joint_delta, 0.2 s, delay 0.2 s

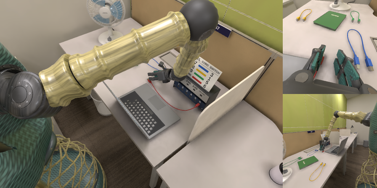R joints 125 52 -6 100 -133 38 -134, 661 -478 43, 40 66 -63, 75 -64 -19, 38. Torso joints 668. Base. Camera -178 -601 895, 61 15 -78, 25 -97 1

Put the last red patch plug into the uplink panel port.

R602572464581486392392500 T499 B500500500
